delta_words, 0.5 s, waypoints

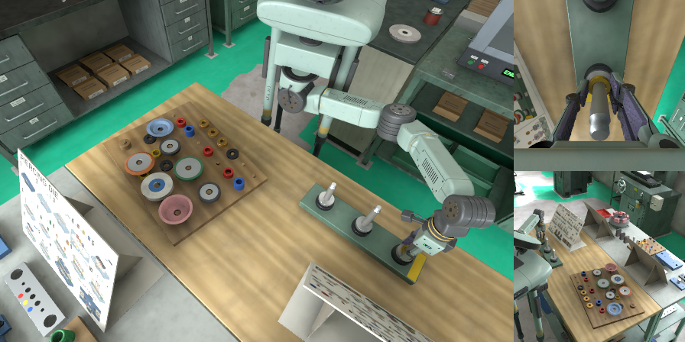R 468 755 261, 0 100 0, 64 0 77, 34. Base. Camera 835, 4 82 57, 100 -5 0

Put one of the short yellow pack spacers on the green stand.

R right 0 tipaway 0 open 14 B500500500
